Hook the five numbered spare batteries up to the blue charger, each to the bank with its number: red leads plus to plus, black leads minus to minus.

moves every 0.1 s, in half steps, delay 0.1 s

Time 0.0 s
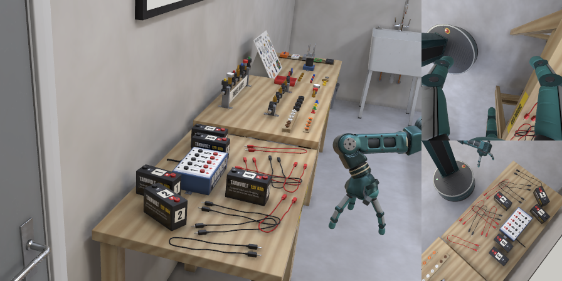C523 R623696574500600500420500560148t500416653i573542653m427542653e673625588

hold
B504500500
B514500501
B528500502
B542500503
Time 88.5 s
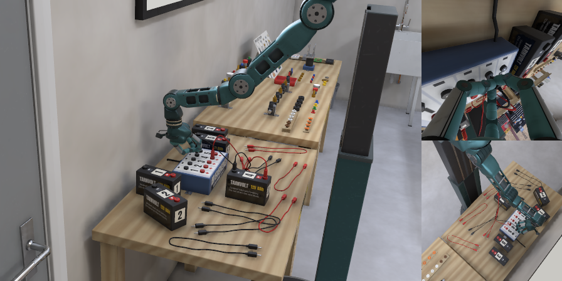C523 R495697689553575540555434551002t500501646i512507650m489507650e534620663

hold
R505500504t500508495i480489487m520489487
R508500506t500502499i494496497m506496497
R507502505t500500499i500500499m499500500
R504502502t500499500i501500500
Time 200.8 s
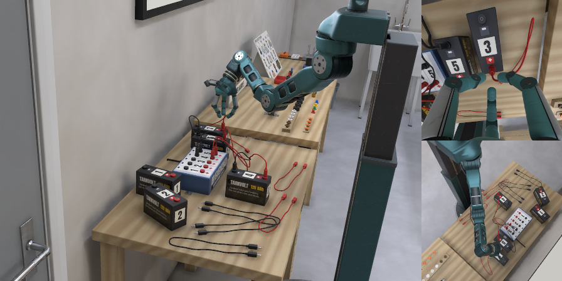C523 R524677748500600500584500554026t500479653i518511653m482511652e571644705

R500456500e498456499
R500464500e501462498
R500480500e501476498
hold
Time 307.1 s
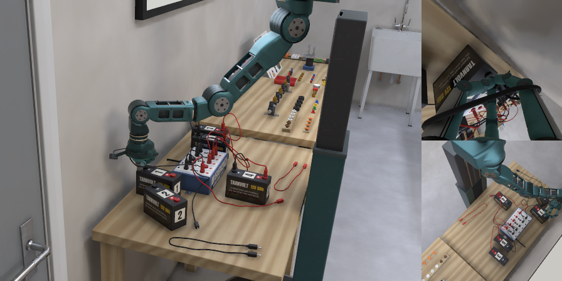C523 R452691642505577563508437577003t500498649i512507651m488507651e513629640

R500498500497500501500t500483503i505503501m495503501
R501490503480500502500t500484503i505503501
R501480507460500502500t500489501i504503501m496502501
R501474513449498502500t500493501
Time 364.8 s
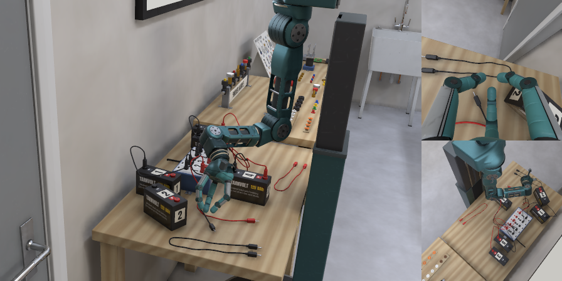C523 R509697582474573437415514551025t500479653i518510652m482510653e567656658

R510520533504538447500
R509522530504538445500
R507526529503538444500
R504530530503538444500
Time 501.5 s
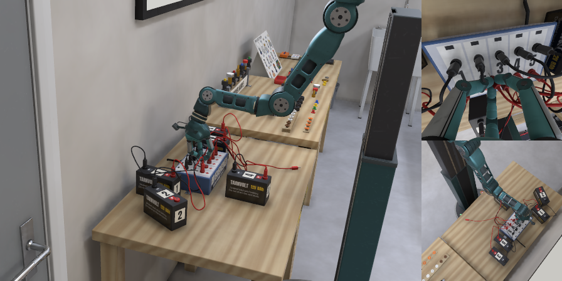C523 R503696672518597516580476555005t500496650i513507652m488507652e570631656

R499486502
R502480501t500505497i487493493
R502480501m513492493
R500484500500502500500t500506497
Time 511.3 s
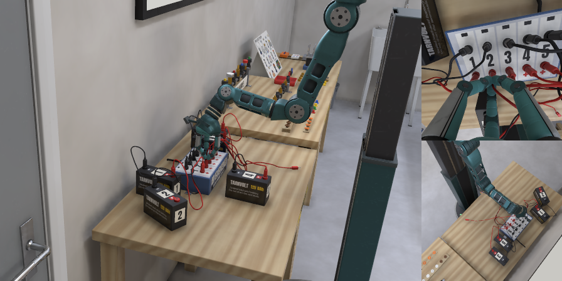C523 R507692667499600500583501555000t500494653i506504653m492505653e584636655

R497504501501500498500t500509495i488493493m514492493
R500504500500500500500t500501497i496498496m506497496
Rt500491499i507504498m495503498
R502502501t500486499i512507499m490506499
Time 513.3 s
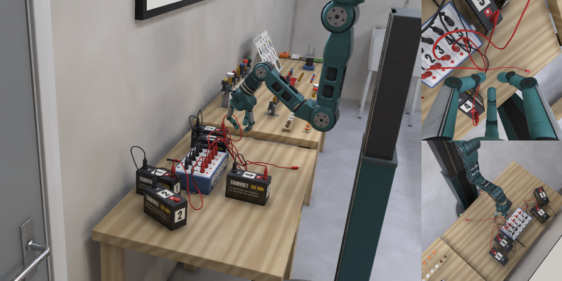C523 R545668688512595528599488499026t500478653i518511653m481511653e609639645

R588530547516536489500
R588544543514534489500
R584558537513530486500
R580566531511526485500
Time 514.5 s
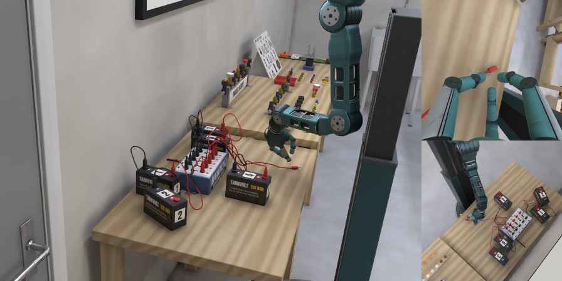C523 R592706706551581530579470447026t500478653i518511653m481511653e620637631

R515520506
hold
hold
hold
R515514511502502501500
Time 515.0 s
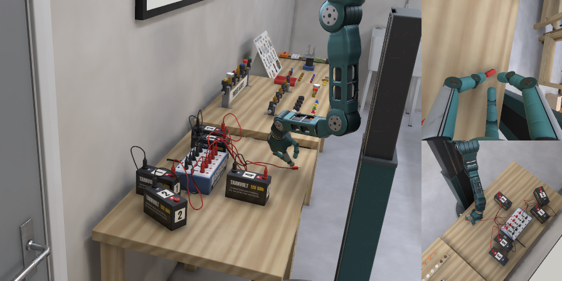C523 R595709707552580530578470445026t500478653i518511653m481511653e618637631

R528528521503504499500
R527538518
R517538512500500500500
R508530506
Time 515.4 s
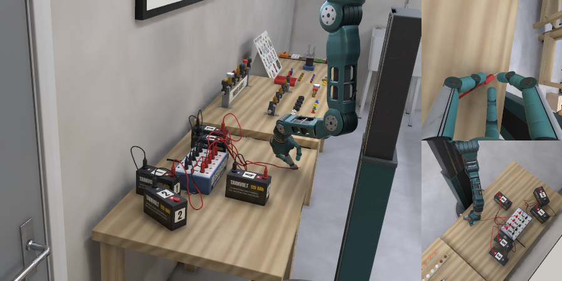C523 R599715710553579530577470443026t500478653i518511653m481511653e615638632

R504520502
hold
hold
Rt500496501
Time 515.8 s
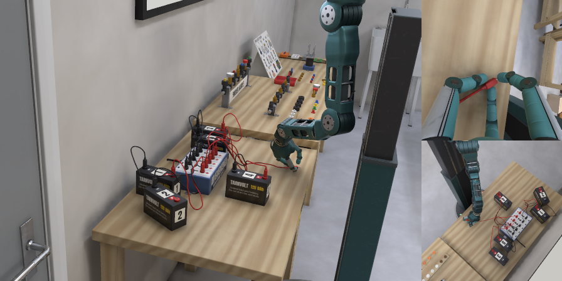C523 R600718711552579531577471443023t500481651i518511653m483510652e614638633

Rt500501501i496498500m502499501
Rt500502501m503498501
Ri495497500
Ri495497500m499501501
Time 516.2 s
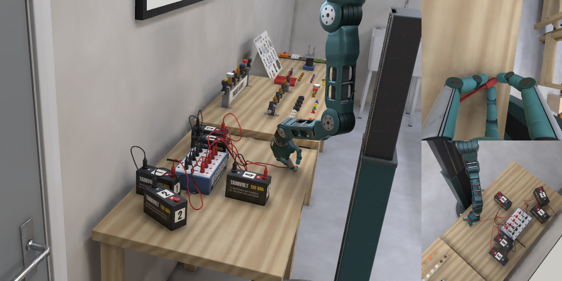C523 R600718711552579531577471443017t500484651i515509653m486508652e614638633

Rt500497501i495497500
Ri495497500
Ri495497500
Rt500499501i498499499m501500500
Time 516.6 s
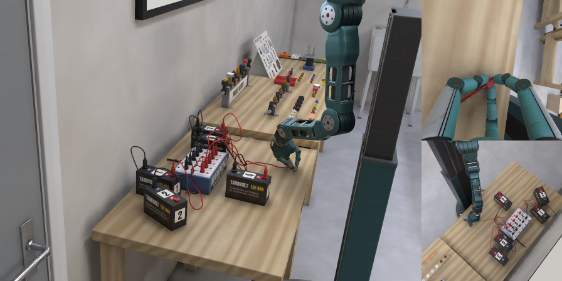C523 R600718711552579531577471443013t500484651i511506653m486508652e614638633

Rt500504499i492495495m506496497
hold
R503506497t500503499
R502498496
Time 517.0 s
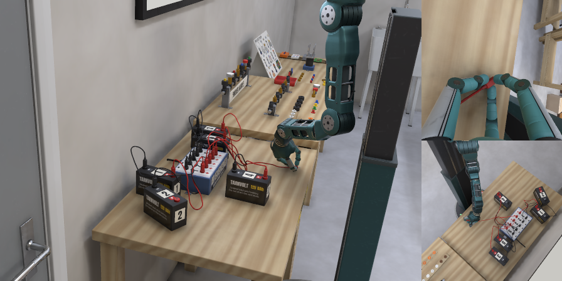C523 R600718711553579531577471443012t500485651i511506653m486508651e614638633

R502488496
R501478498
R500472500t500505498i495497498m507496497
R501474498i498499499
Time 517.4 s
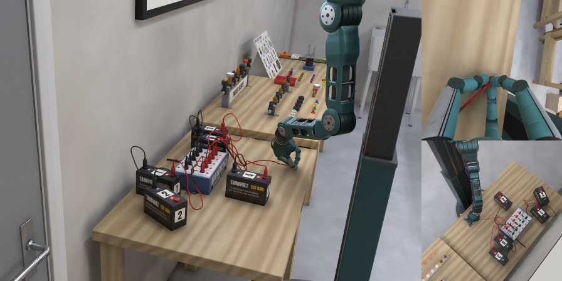C523 R600715711553580530577470443007t500485651i504502649m487507651e615638631

R500482500
Rt500506497i497498498m508495496
Rt500507497i496497497m509494495
Rm509494495
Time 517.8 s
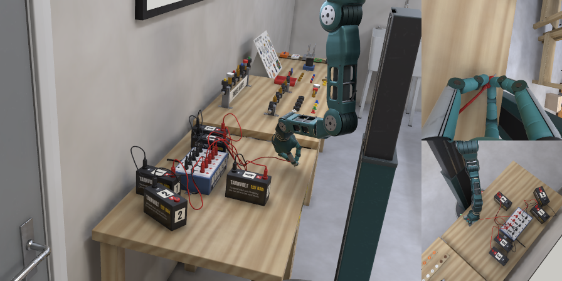C523 R600712710553580530577470443006t500485651i504502649m487507651e615637630

Rm509494495
Ri497498498m509494495
hold
R498496499500498496500m509493495
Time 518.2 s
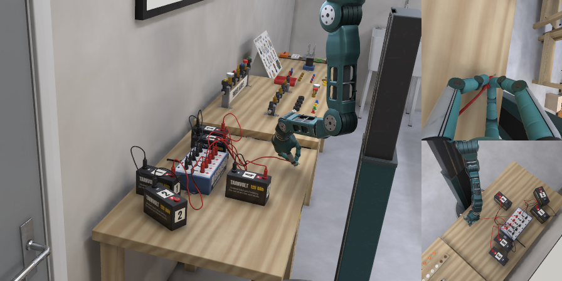C523 R600712711553580530577470443005t500485651i503502649m488507651e615637631

R495482498497492486500m509493495
R488462493497482472500i498498499m509493495
R479440484499472458500i498498499m509493495
R469424476502466451500i498498499m509493495
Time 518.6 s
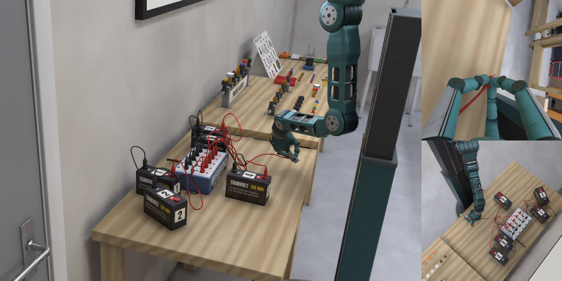C523 R598704709562570536576456453005t500485651i503502649m488507651e618637633

R461412470511462450500t500508496i497497498m510492494
R453408467517462455500t500510495i495496497m512491492
R450406465522462464500t500511494i494496496m513490491
R446408468526462474500i494495496m513489491
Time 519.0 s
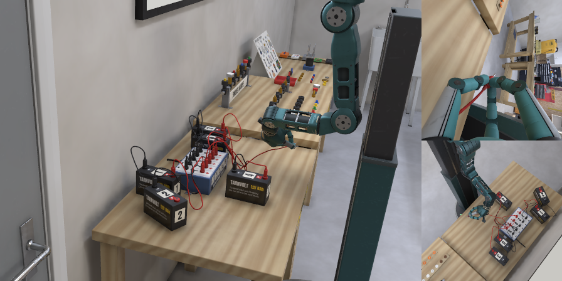C523 R590687704568546557571438466004t500486651i503502649m488507651e622637638

R442412468527464483500i494496496m513489491
R437416470529466489500i494496496m513489491
R431418472528466495500i494496496m513489491
R430420471528468501500i494496496m513489491
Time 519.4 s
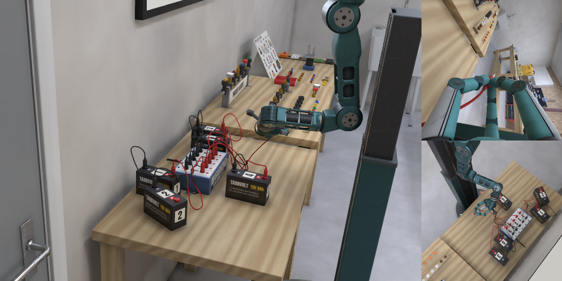C523 R578669698554526580572436472004t500486651i502501649m488507651e625637646

R426422470526470505500i495496496m513489491
R424424469524472506500i495496496m513489491
R425426467521472507500i495496496m513489491
R424428465518474508500t500508496i498497498m510490493
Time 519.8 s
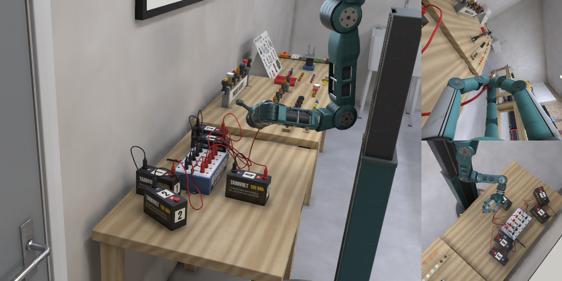C523 R560650691532511594581445479004t500486651i503501649m488507651e619638651

R424430465516474507500i498498499m509490493
R423430462516474507500t500507497i500499500m508491494
R421434457514472508500i500499500m508491494
R421438452512470507500i500499500m508491494
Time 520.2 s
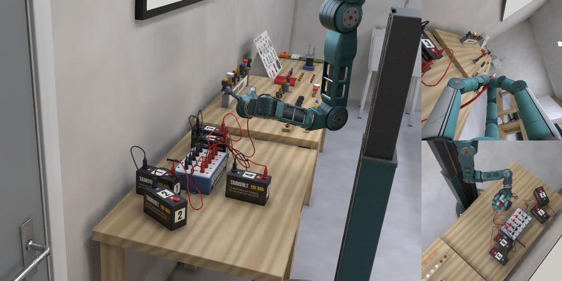C523 R545637685516502599586450487005t500486651i503502649m488507651e613639650

R420444448513470506500i500498500m508491494
R423452442511468505500i500498500m508491494
R423462431508466506500i500498500m508491494
R429474423505464504500t499509495i499498499m509490493
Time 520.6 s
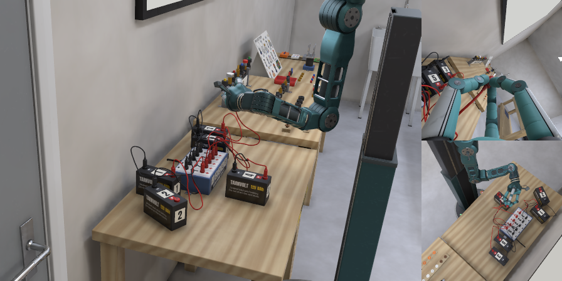C523 R526625671491494599589455506005t500485651i503502649m488507651e603639645

R432486416504464502500t499508496i500498500m509490494
R438496412502462501500t499510495i498497498m510489493
R445508406502464501500t499508496i500498500m509490494
R453518403500466500500t499509495i498497498m510489492
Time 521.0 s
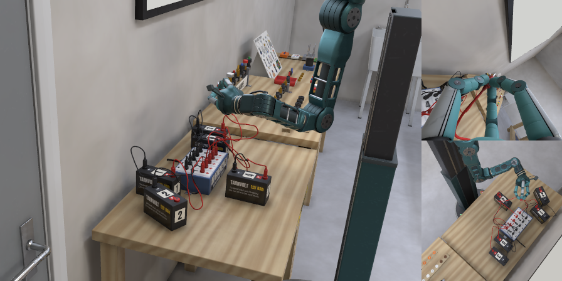C523 R514623655469492595586456525005t500486651i503502649m488507651e599639642

R457530403500466500500t499508496i500498500m509490494
R461536404498468499500t499510496i498497499m510489493
R467544407499472497500t499511495i497496498m512488492
R467550407499474497500t499512494i496496497m513487491
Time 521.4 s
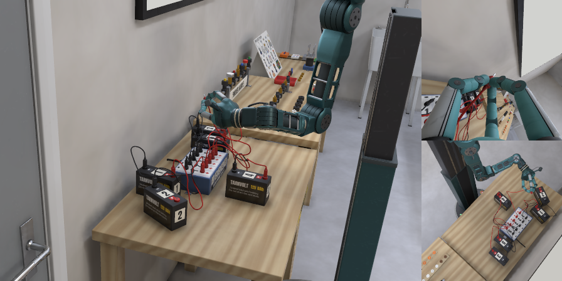C523 R504630635448493585578456544004t500486651i503502649m488507651e596639638

R465558410502476496500i496496497m513487491
R461562415502480496500i496496497m513487491
R458566421504482495500t499511494i496496497m513487490
R455568424504482495500t499511494i497496497m513487490
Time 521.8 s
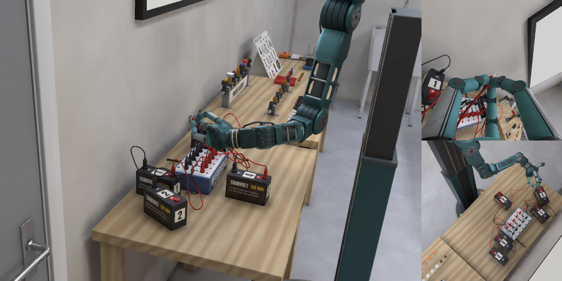C523 R495643614434492575569453555004t500486651i503502649m488507651e589636629

R457570424507482494500i497496497m513487490
R466568428508484492500t499512494i497496498m513487491
R480554445505486493500t499512494i497496498m512487491
R492536464502490495500t499512494i497496498m512487490
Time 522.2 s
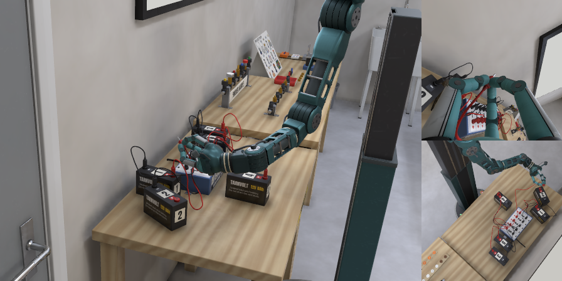C523 R488655601427491568561448559004t500486651i503502649m488507651e583633621

R498516484t499511494i498497498m512487491
R502504496501498498500t499508496i503499501m508490494
Rt499508496i503500501m508490494
Rt499508496i502499501m508490494
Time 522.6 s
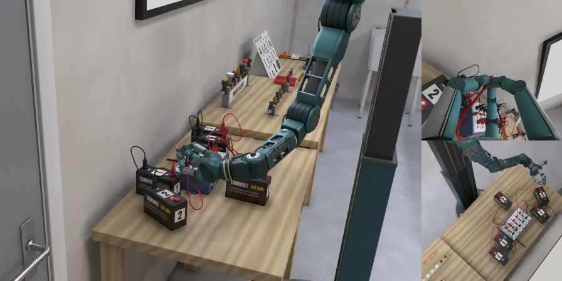C523 R488658597425492565558446561005t500486651i503502649m488507651e581631618

Rt499509496i501499501m508490494
Ri501498500m508490494
Ri500498500m508490494
Ri500498500m508490494 B505500500
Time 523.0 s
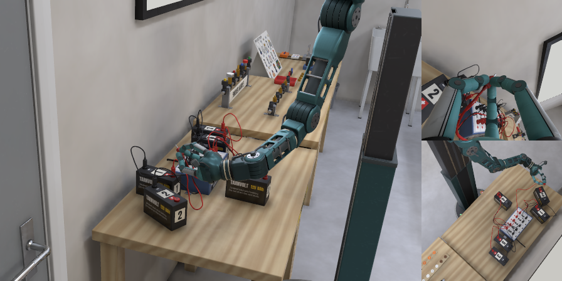C523 R488659597425492565558446561005t500486651i504502650m488507651e581631618

Ri500498500m508490494 B517500500
Ri501498500m508490494 B533500500
R490504502i501498500m508490494 B543500500
Rt499509495i501498499m508490494 B542500500
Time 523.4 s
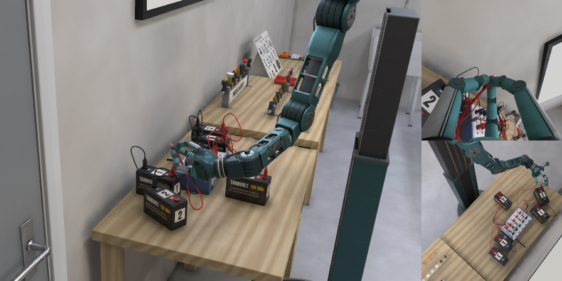C523 R478658600425492565558447561005t500486651i504502650m488507651e571631621

Rt499509495i500498499m508490494 B531500500
Ri500498500m508490494 B514500500
Rt499508496i500498500m508490494
Rt499508496i500498500m508490494
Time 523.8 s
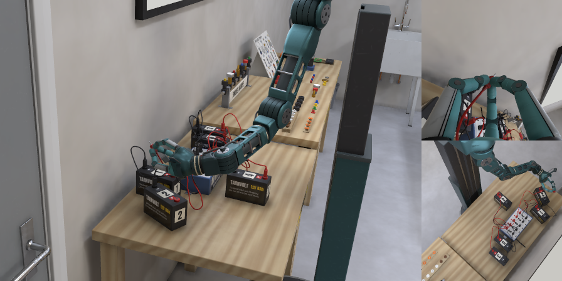C523 R467660604425493565558446561005t500486651i504502650m488507651e562631624

Rt499508496i500498500m508490494
Rt499508496i500498500m508490494
Rt499508496i500498500m508490494
Rt499508496i500498499m508490494
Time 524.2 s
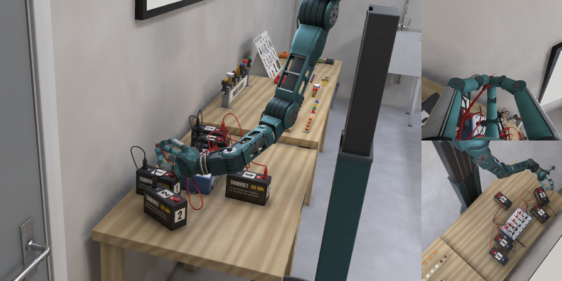C523 R469659603425492565558446561005t500486651i504502650m488507651e563631624

Rt499508496i500498499m508490494
Rt499508496i501498499m508490494
Rt499508496i501498500m508490494
Rt499508496i500498500m508490494
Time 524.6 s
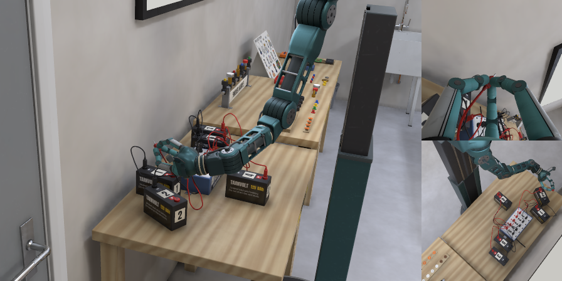C523 R470658603425492565558446561005t500486651i504502650m488507651e563631624

Rt499508496i500498500m508490494
Rt499508496i500498499m508490494
Rt499508496i500498499m508490494
Rt499508496i500498499m508490494
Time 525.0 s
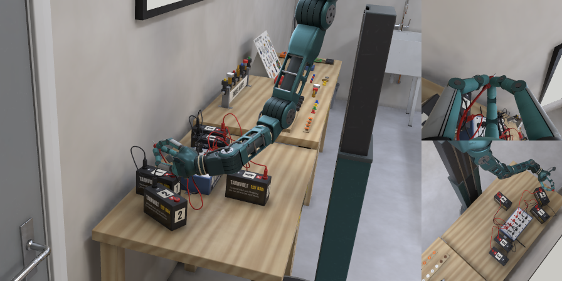C523 R469659603425492565558446561005t500486651i504502650m488507651e563631624

Rt499508496i500498500m508490494
Rt499508496i500498500m508490494
Rt499508496i500498500m508490494
R501490498504500495500t499508496i500498499m508490494
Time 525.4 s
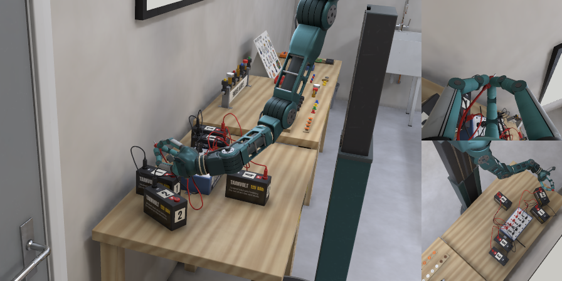C523 R470658603425492565558446561005t500486651i504502650m488507651e563631624

R506468492514502489500t499508496i500498499m508490494
R512452483524500480500t499508496i500498499m508490494
R518452475538494468500t499508496i500498500m508490494
R520466474549488463500t499508496i500498500m508490494
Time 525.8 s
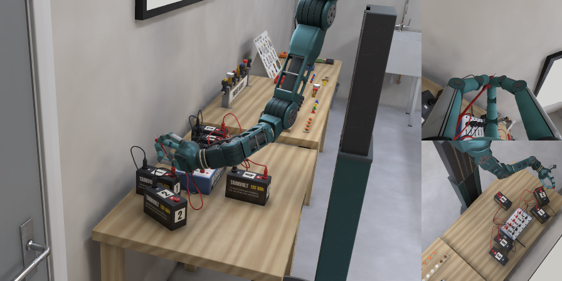C523 R471651600423492563549430552005t500486651i504502650m488507651e565631624

R519484478554482462500t499509495i499497499m509489493
R516500483553480464500t499508496i500497499m508490494
R515510487555480465500t499508496i500498499m508490494
R513518490556480466500t499510495i499497498m510489493
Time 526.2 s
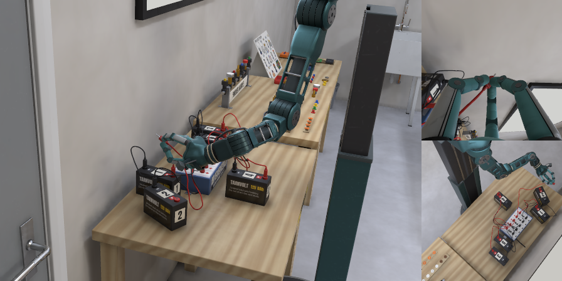C523 R475650596413493549522405524005t500486651i504502650m488507651e567633625

R515524491556478468500t499511495i497495498m511488492
R517528492554478467500t499512494i495494497m512487491
R517532492554476467500t499512494i496495497m512487491
R517532492554476467500t499512494i496495497m512487491
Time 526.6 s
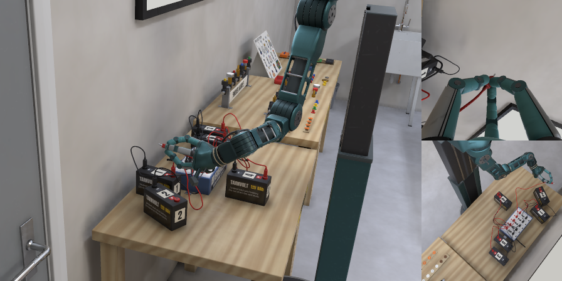C523 R477655594406497534500400492004t500486651i503502649m488507651e569633626

R517536492552476466500t499510495i499497499m510488493
R516536494552474466500t499511494i498496497m512487491
R515536496550472465500t499512494i497495497m512487491
R512534497548472464500t499512494i497495497m512487491
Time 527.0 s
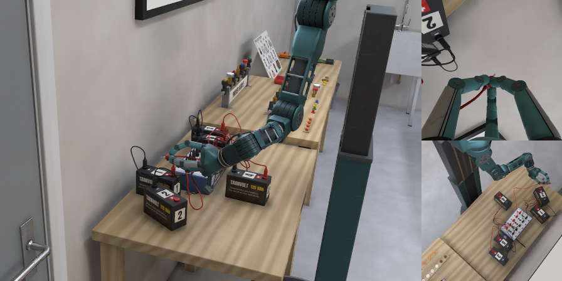C523 R481662592402511518482413454004t500486651i503502649m488507651e570634628

R511534496549472463500t499512494i497495497m512487491
R510532498549472463500t499511494i497495497m512487490
R509530500546470464500t499511494i497495497m512487490
R506528501546468464500t499511494i497495498m512487491
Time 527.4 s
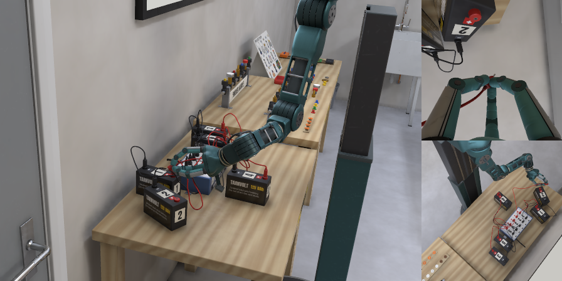C523 R483671591407535504475444421004t500486651i503502649m488507651e570634628

R505524502546468464500t499509496i500497500m510488493
R505520502548468464500t499510495i498496499m511487492
R507520503548468464500t499512494i497495498m512486491
R505518502549466467500t499512493i497495497m512486491
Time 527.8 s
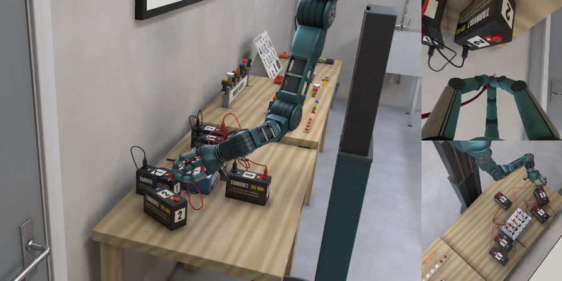C523 R485675591417555500484475404004t500486651i503502650m488507651e569634628

R506514501549466469500t499512494i497495497m512486491
R506514501549466467500t500510496i490494493m515492492
R506514501549468467500
R504518500547470468500
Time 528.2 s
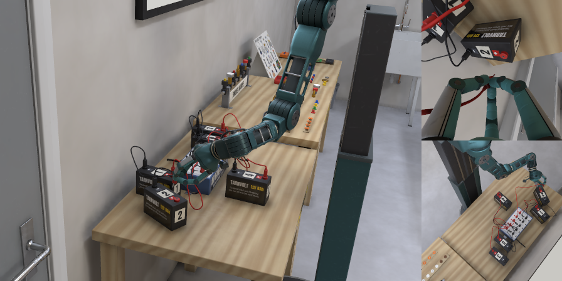C523 R487680591434575505509515402004t500486651i502501649m488507651e566632624

R502522496542474468500t500509496i493496495m513492493
R500522496531480474500t500508497i495497497m511494495
R499520497515488485500
R502516501504496495500t500508496
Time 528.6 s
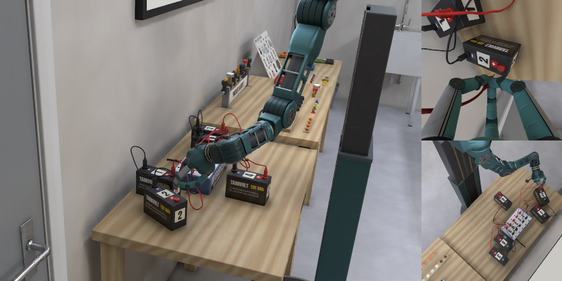C523 R487684591446583514528533410004t500486652i502501649m488507652e562628619

R502508501t500509496m512493494
hold
hold
hold
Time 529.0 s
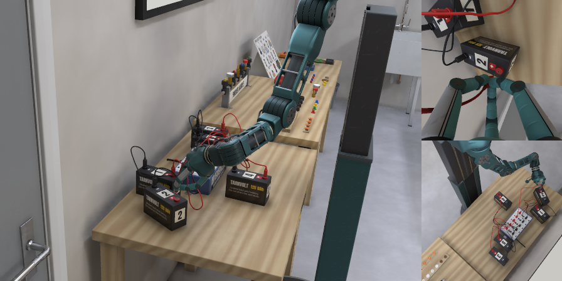C523 R487685591446583514528533410004t500486652i502501649m488507652e562628619

hold
hold
hold
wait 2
R502504501499500497500
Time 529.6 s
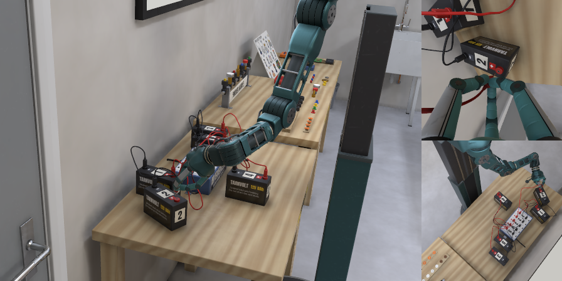C523 R487685591446583514528533410004t500486652i502501649m488507652e562628619

R504506500494500493500
R503512499494500493500
R502516501
R502514501
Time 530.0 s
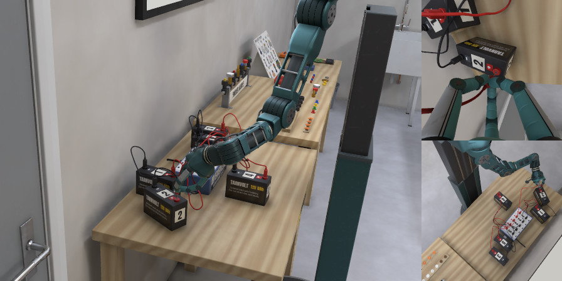C523 R488687591449585512529530409004t500486652i502501649m488507652e562629619

R500510500
R500508500
R500508500i494496496m512493493
Rt500511495i492495495m514492492
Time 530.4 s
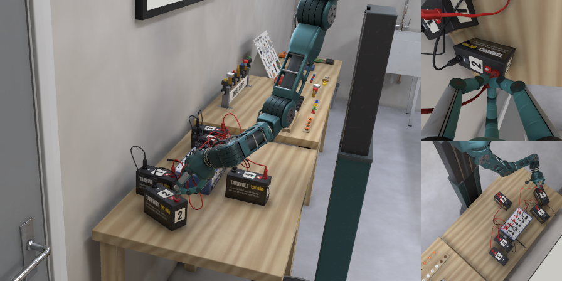C523 R488689591449585512529530409004t500486652i502501649m488507652e561628619

R497508501t500512494i491495494m516491491
R497510501t500513494i490494493m517490490
hold
R497508501
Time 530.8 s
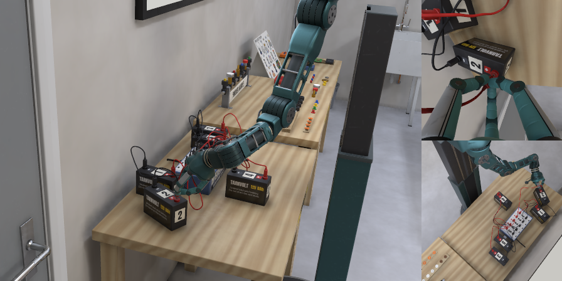C523 R488689591449585512529530409003t500486652i501501649m488507652e561628619

hold
R495508502
hold
hold
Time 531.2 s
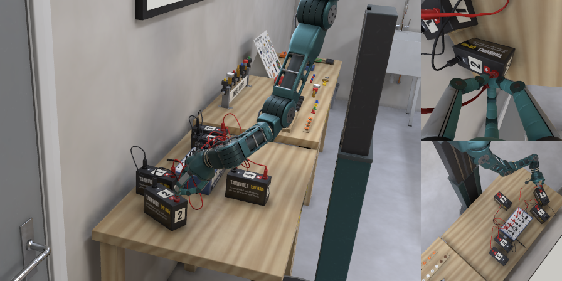C523 R488690591449585512529530409003t500486652i501501649m488507652e561628619

hold
R497504501
R498500499
R497500501t500509495i495497496m512493493
